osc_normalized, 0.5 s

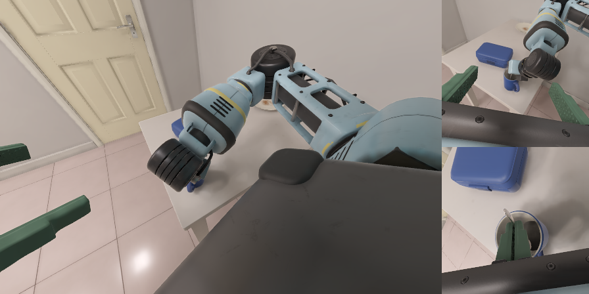R 456 -197 109, 49 -41 -77, -83 -48 -28, 1. L 391 21 338, 27 -87 -42, -96 -24 -12, 110. Camera 194 -57 479, 47 -49 -74, -72 -70 0

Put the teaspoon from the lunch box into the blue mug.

[0.000, 0.003, 0.004, 0.000, 0.000, 0.000, 0.07, 0.056, -0.046, -0.073, -0.009, 0.009, -0.013, -0.23]
